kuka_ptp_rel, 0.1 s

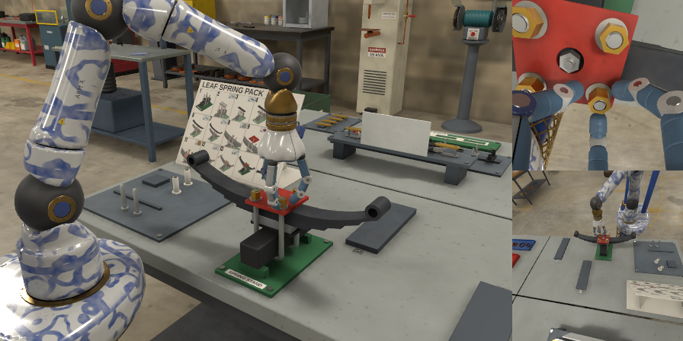R joints 9 18 -32 102 10 63 64, 404 -255 1031, -1 -1 -100, -33 -94 1, 31, tips 0 -23 147, 20 12 146, -20 12 147. Torso joints 528. Base. Camera -306 -750 1441, 73 57 -38, 61 -79 -2

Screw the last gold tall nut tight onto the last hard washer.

PTP_REL {A1 1.45, A2 -0.57, A3 1.93, A4 0.44, A5 -0.70, A6 -0.67, A7 -10.65}
GRIP(30.6)
